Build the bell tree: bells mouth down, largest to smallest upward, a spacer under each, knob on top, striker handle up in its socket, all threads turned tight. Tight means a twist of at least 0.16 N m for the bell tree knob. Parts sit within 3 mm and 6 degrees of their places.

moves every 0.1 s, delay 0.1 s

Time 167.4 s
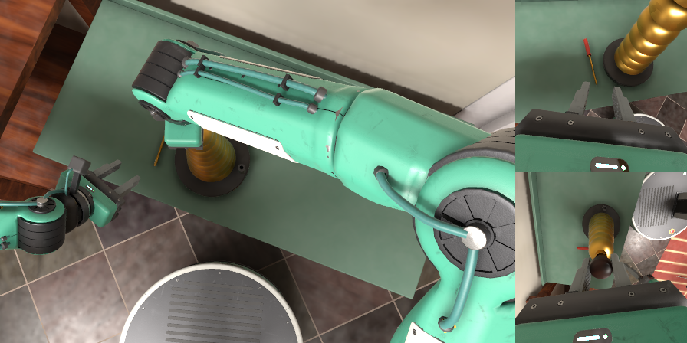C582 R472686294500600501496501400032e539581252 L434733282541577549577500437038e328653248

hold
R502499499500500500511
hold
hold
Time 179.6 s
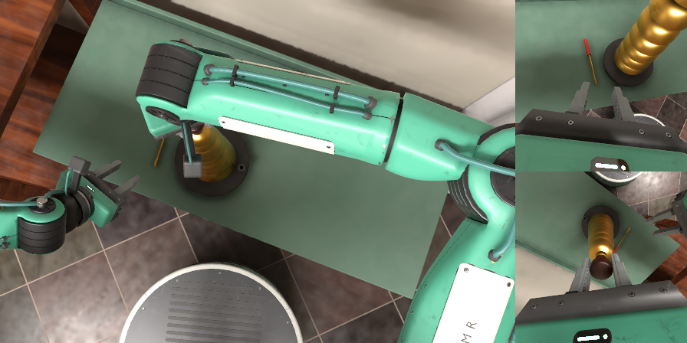C582 R472687294499600501404500474033e559618263 L434733282541577549577500437038e328652248

R502499500500556500500e497492499
R503499500500555500500
R503499500500556500500e497491499
R503499500500556500500
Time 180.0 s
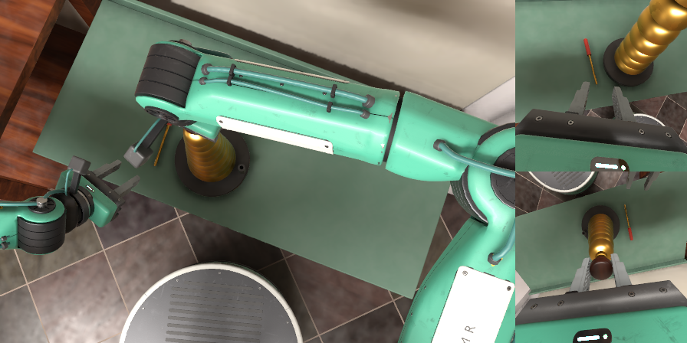C582 R472687294499600501414499551033e559614262 L434733282541577549577500437038e328653248

R503499500500557499500e495489499
R503499500500557499500
R504499499500556500500e495489498
R504499499500556500500e495489498
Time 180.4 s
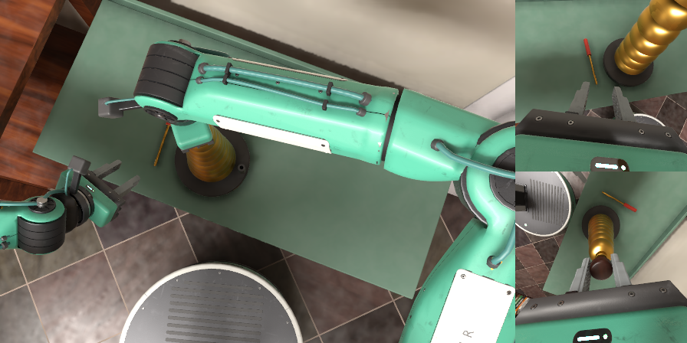C582 R472687294499600501478499597033e557610262 L434733282541577549577500437038e328653248

R504499499499556500500e494489498
R504499499499556500500e494489498
R503499498500556499500e493488498
R503499498500556499500
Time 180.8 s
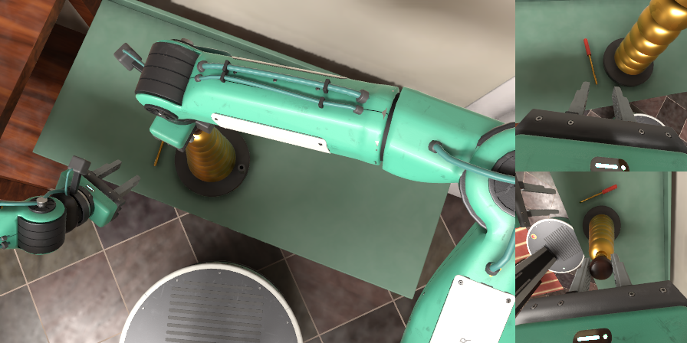C582 R472687294499600501555500584033e556605261 L434733282541577549577500437038e328653248

R503499498500555500500e493489498
R503499498500556500500e492486497
R503499498499557500500
R503499498500556500500e490486496
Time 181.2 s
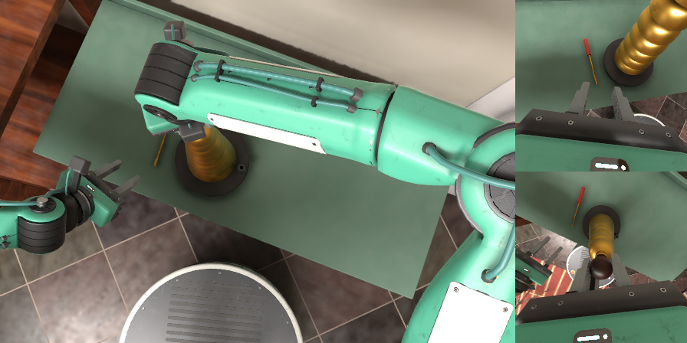C582 R472687294500600501598500519033e553599259 L434733282541577549577500437038e328653248

R502499498500556500500
R502499498500556500500e488484495
R502499498500557500500
R502499498500556500500e486483495
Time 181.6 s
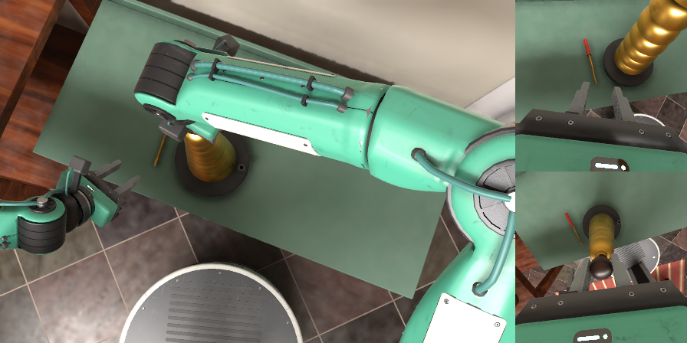C582 R472687294500600501581501442033e549593257 L434733282541577549577500437038e328653248

R502499498500555500500
R501499498500556500500e483482493
R501499498500553500500
R501498499500534500500
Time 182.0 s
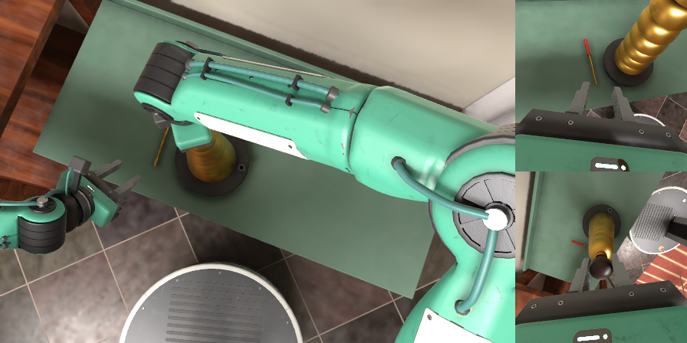C582 R472687294500600501515501401033e544586255 L434733282541577549577500437038e328653248

R501498499500513500500
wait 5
R501497499
hold
hold
R501497499500500500511
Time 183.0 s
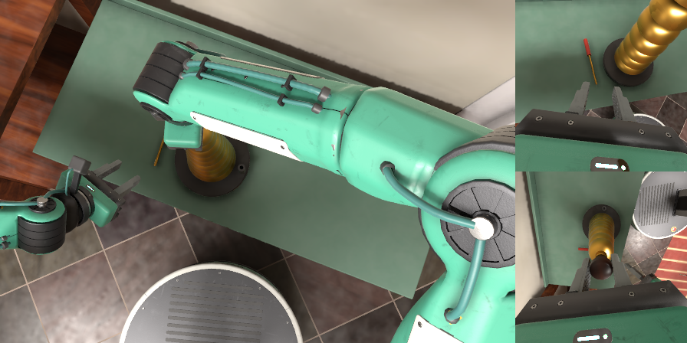C582 R472687294500600501495501400033e541583253 L434733282541577549577500437038e328653248

hold
hold
hold
R501500498500488500500e502504503
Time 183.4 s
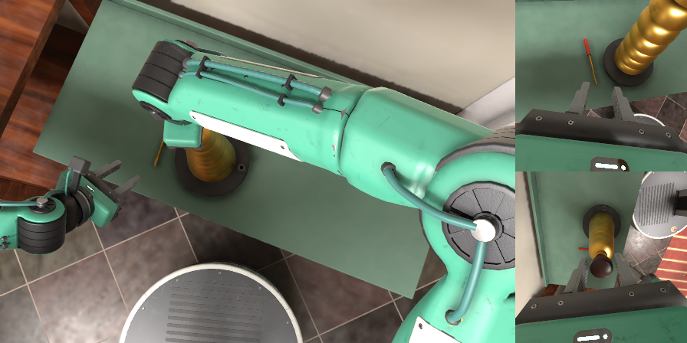C582 R472686294500600501495501400044e541583253 L434733282541577549577500437038e328653248

R501500498500467500500
R501500498500451500500e514518508
R502500499500446500500
R502499499500445500500e514520508
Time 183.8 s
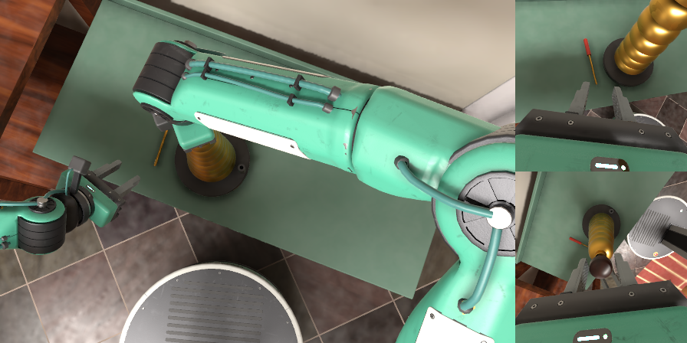C582 R472687294500600501545501410044e544586255 L434733282541577549577500437038e328653248

R501499499500444500500
R501499499500444500500e510518507
R501500498500444500500
R501499499501445500500e508517505
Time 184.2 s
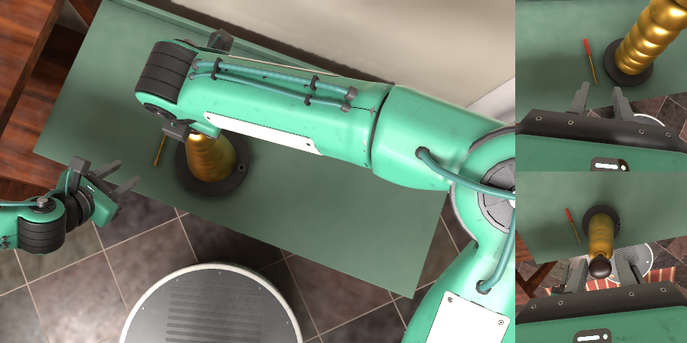C582 R472687294500600501596500470044e550594258 L434733282541577549577500437038e328653248

R501500499501444500500
R501499499500445500500e506516505
R501499498500445500500
R501499499501444500500e504513504
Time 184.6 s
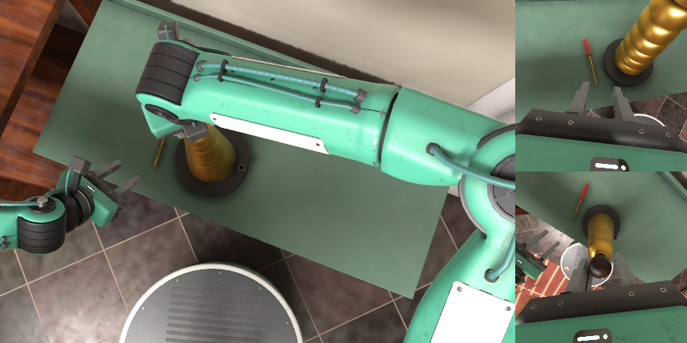C582 R472687294499600501588500548044e554601259 L434733282541577549577500437038e328653248

R501500498500444499500
R500499499500445499500e503513504
R501499499500445500500
R501499499501445500500e505512502
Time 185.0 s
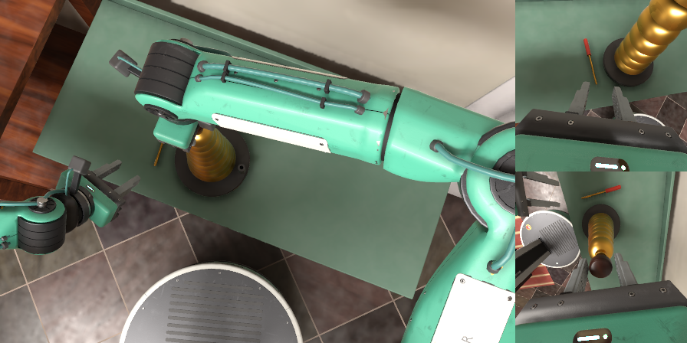C582 R472687294500600501526499597044e556606261 L434733282541577549577500437038e328653248

R501500498500444500500
R501499498500445500500e503511502
R501499499500445500500
R501500499501445500500e502509502
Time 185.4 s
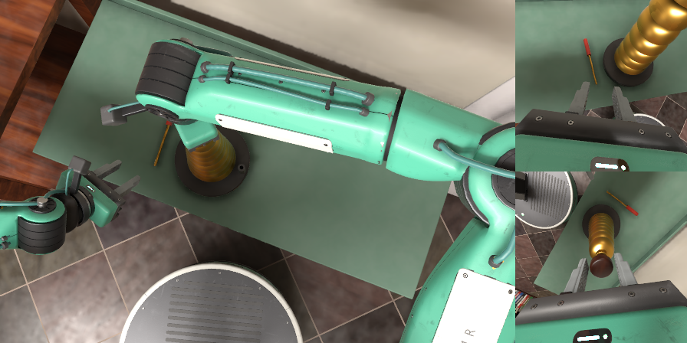C582 R472686294500600501448499586044e558611262 L434733282541577549577500437038e328653248

R501500499501444500500
R501499499500444500500e501509502
R501499498500445500500
R501499499500445500500e502508501
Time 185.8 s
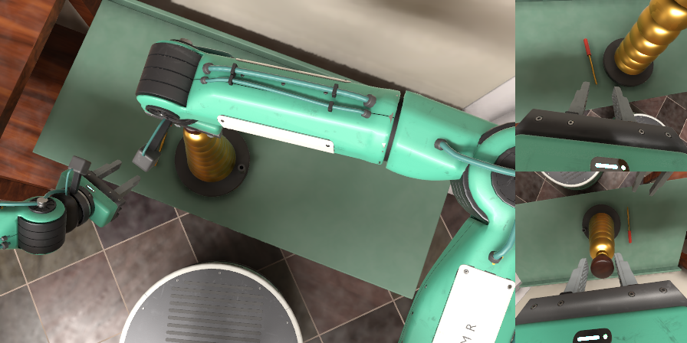C582 R472687294500600501402500521044e559615263 L434733282541577549577500437038e328653248

R501500499500445500500
R501499499500444500500e502508501
R501499498501444500500
R501499499501456500500
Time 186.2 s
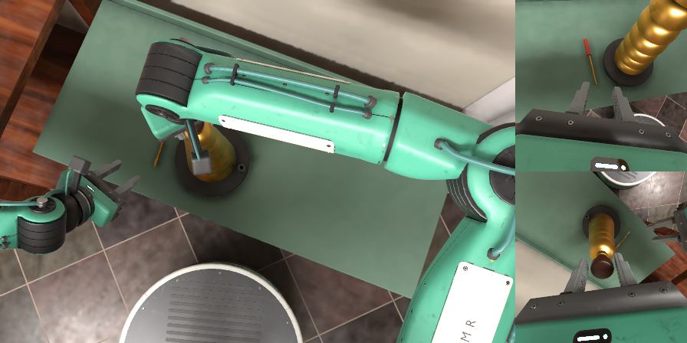C582 R472687294500600501417500444044e559618263 L434733282541577549577500437038e328653248

R501499499500479500500
R501499499
hold
hold
hold
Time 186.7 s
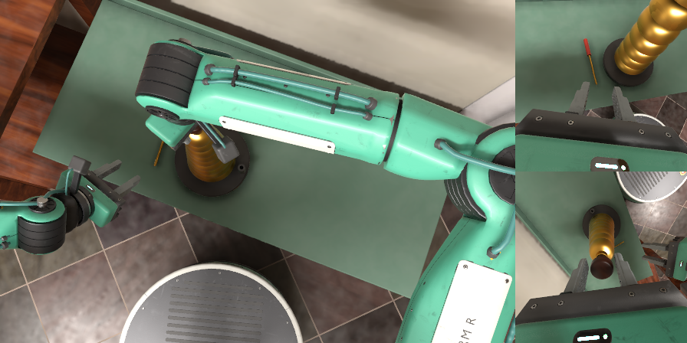C582 R472687294500600501436501423044e560620263 L434733282541577549577500437038e328653248

hold
R501500498
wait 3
R502499499500500500484
hold
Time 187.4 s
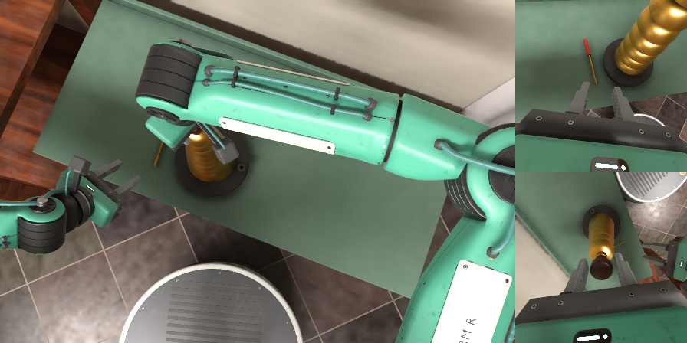C582 R472687294500600501436501423044e560620263 L434733282541577549577500437038e328653248

hold
hold
R501499500500512501500e499497500
R501499500500533501500
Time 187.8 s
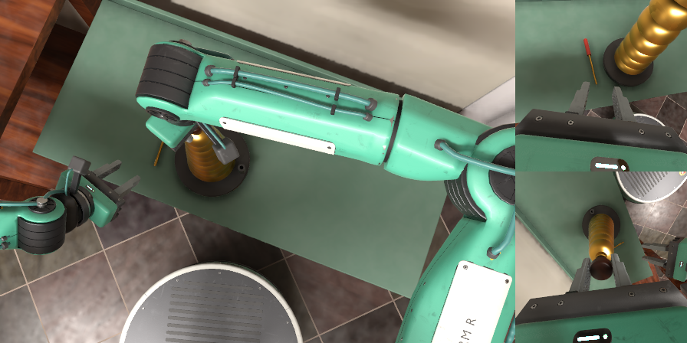C582 R472687294500600501435501424033e560620263 L434733282541577549577500437038e328653248

R501499500500549500500e499493499
R502499500500555500500
R502499500500556500500e497491499
R502499500500556500500
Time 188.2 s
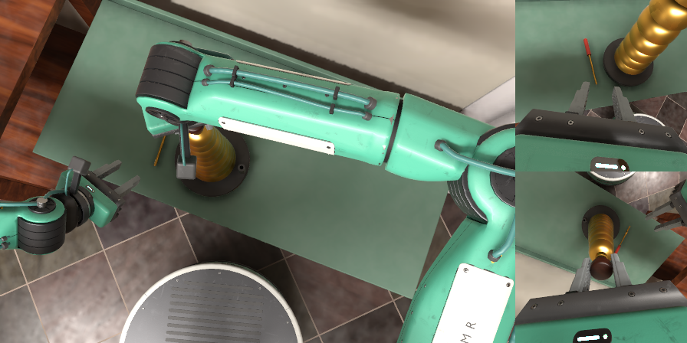C582 R472687294499600501402500482033e560618263 L434733282541577549577500437038e328653248

R503499500500557500500
R503499500500556500500e497492499
R503499500500555499500
R504499500500557499500e496490499
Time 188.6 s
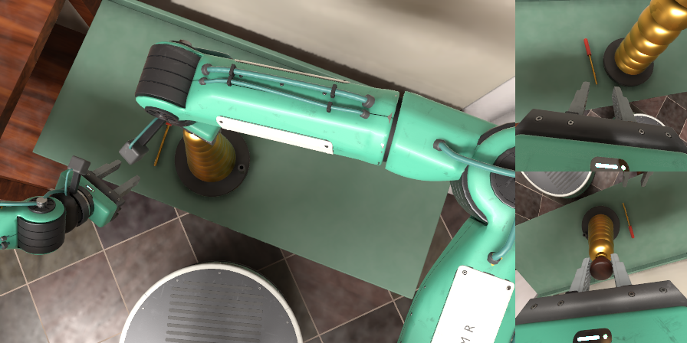C582 R472687294499600500419499558033e559614262 L434733282541577549577500437038e328653248

R504499500500556499500e496490499
R504499500500557499500e495490499
R504499499500556500500e496490498
R505499499500557500500e496490498
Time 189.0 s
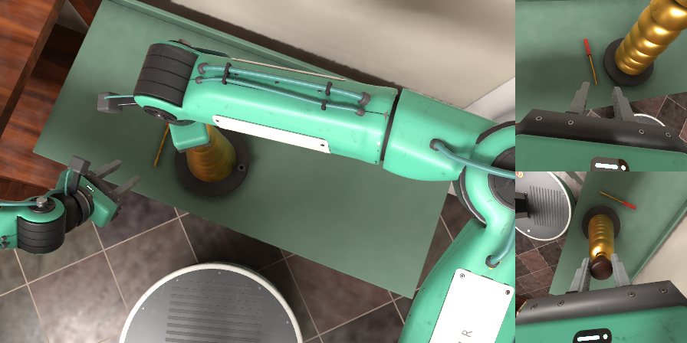C582 R471687294499600501486499599033e557610262 L434733282541577549577500437038e328653248

R505499498500556500500e495489498
R504499498499556499500e494488498
R504499498499557500500e493488498
R503499498500556500500e494489498
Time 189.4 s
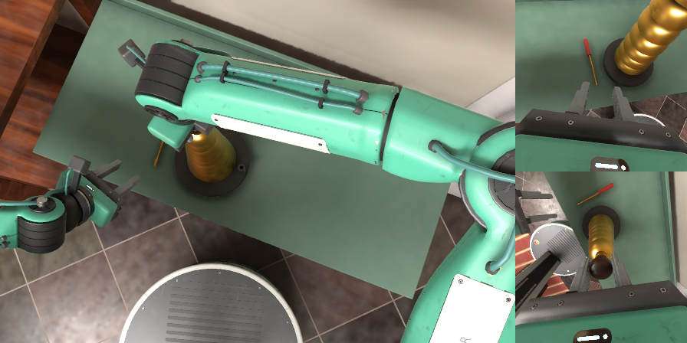C582 R472687294499600501562500579033e556605261 L434733282541577549577500437038e328653248

R503499498500556500500
R503499498499556500500e492489498
R503499498499556500500
R503499498500556500500e490485496
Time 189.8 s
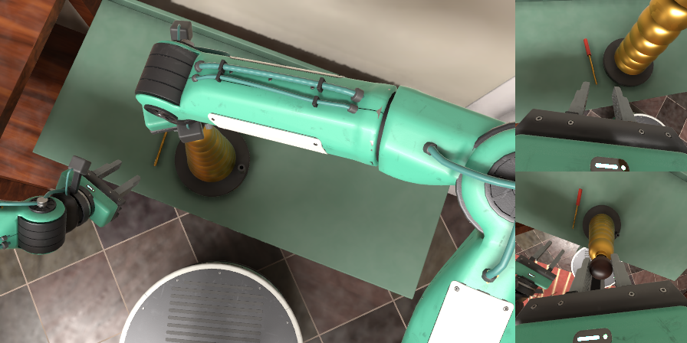C582 R472687294499600501600501510033e553600259 L434733282541577549577500437038e328653248

R503499498500556500500
R502499498500556500500e488484496
R502499498499555500500
R502499498499557500500e486483495
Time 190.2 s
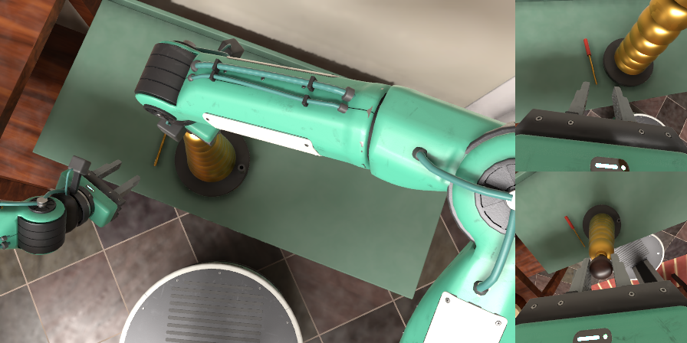C582 R472687294499600501577501436033e550593258 L434733282541577549577500437038e328653248

R502499498500556500500
R502499498500555500500e483482493
R502499498500544500500
R502499498500524500500
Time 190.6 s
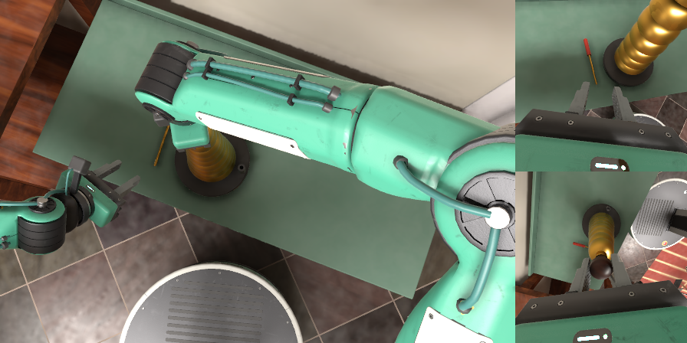C582 R472687294499600501509501400033e544586255 L434733282541577549577500437038e328653248

hold
hold
R502499498500500499511
hold
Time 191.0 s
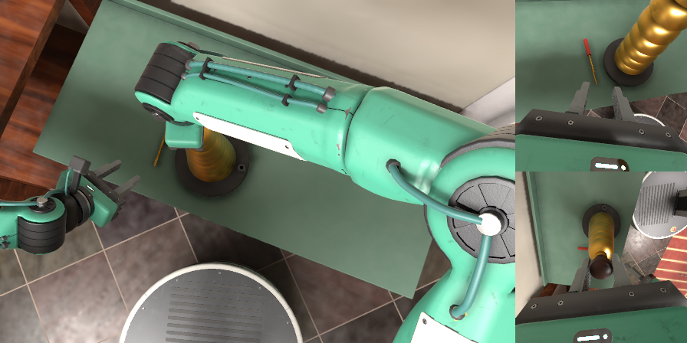C582 R472687294499600501497501400033e542584254 L434733282541577549577500437038e328653248

hold
hold
R500499499500496500500
R500499499500477500500
